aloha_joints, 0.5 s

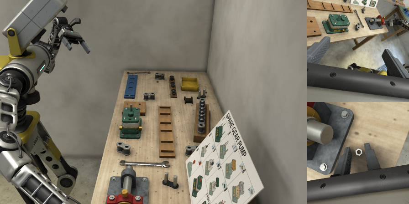R joints 66 75 -98 49 -29 50 -84, 464 -585 18, 53 30 -79, 49 -87 0, 28. L joints -23 50 85 143 -47 92 14, 220 271 350, 54 -70 -47, -59 -71 37, 110. Torso joints 421. Base. Camera 519 -1202 826, 5 88 -47, 100 -5 2
[-0.396, 0.877, 1.490, 2.499, -0.816, 1.598, 0.248, 1.00, 1.150, 1.303, -1.717, 0.854, -0.511, 0.867, -1.464, 0.25, 0.421, 0.000, 0.000, 0.000]

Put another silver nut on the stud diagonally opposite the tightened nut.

[-0.396, 0.878, 1.490, 2.498, -0.816, 1.598, 0.249, 1.00, 1.148, 1.302, -1.716, 0.857, -0.511, 0.858, -1.456, 0.00, 0.421, 0.000, 0.000, 0.000]
